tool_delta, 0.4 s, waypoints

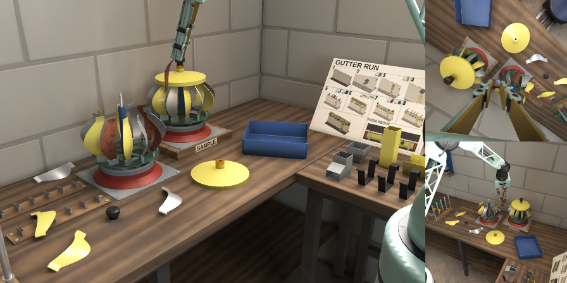R -100 216 1237, -29 95 15, -22 9 -97, 22. Base. Camera 1371, 0 38 92, 100 1 0

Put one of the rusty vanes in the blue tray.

R625411487510478526489
